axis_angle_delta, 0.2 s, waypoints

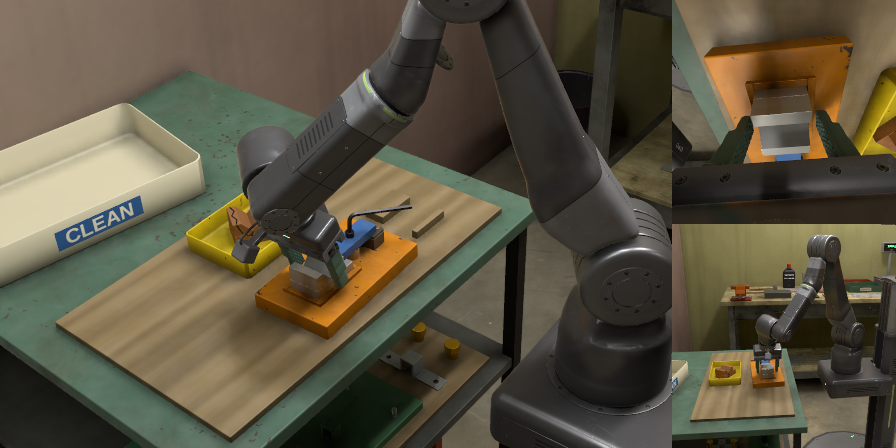R 448 125 63, 1 -31 -95, 100 2 0, 68. Base. Camera -310 938 939, 54 -61 -58, -78 -62 -7

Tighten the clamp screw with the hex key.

position: 0.0 -0.1 2.1; rotation: 0.85 0.49 0.19 0.3
base: 0.0 0.0 0.0
